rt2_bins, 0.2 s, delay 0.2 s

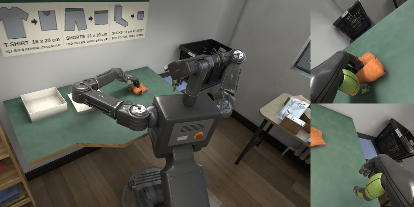R 385 -122 123, -1 -1 -100, 94 -34 0, 35, tips 15 22 125, 21 72 126, 4 72 125, -12 73 121, -27 74 110. L 525 103 21, 11 -22 -97, -44 86 -25, 33, tips 15 -24 124, 21 -71 126, 4 -71 125, -12 -68 122, -27 -71 109. Base. Camera -576 443 820, 71 -34 -61, -31 -94 16

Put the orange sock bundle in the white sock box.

0 128 128 128 128 128 128 161 128 128 128 128 128 128 128 128 128 128 128 128 128 128 128 129 127 128 128 128 128 225 128 126 128 128 130 128 128 130 127 128 129 129 128 130 128 128 128 128
